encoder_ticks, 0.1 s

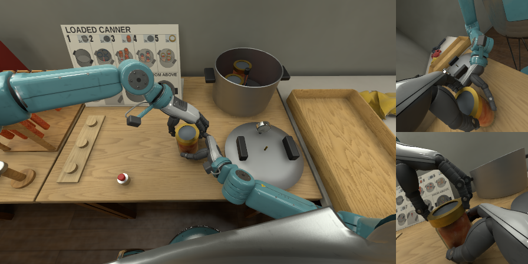R joints 6 29 -49 121 -37 -46 132, 432 -41 832, 48 76 -44, 85 -53 1, 67, tips 15 8 124, 24 89 126, 6 90 125. L joints 94 19 -98 92 106 -50 -38, 434 -41 905, 1 1 -100, 22 98 1, 68, tips 17 -5 125, 24 -88 125, 6 -88 125. Torso joints 278. Base. Camera 150 -14 1321, 56 -12 -82, -21 -98 0
2120,2373,1485,3420,1628,1530,3544,67,15,8,124,24,89,126,6,90,125,3114,2264,938,3099,3257,1480,1618,68,17,-5,125,24,-88,125,6,-88,125,278,0,0,2048

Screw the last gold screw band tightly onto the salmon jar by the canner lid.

2121,2375,1485,3419,1631,1532,3545,52,17,41,118,23,73,125,6,73,123,3067,2177,1006,2923,3372,1257,1254,53,17,-37,121,23,-71,125,6,-72,122,278,0,0,2048
